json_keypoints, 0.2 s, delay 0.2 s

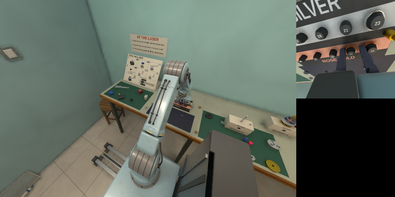R 37 -559 26, 1 1 -100, -100 1 -1, 31. Base. Camera -20 112 647, 36 -64 -68, -87 -49 0
{"arm": {"points": [36.3, -560.1, 145.5, 62.8, -559.6, 25.7, 11.6, -559.1, 25.4]}, "base": [0.0, 0.0, 0.000]}

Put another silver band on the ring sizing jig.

{"arm": {"points": [37.9, -559.3, 157.3, 62.8, -558.5, 37.4, 14.6, -558.2, 37.1]}, "base": [-0.2, 0.0, 0.000]}
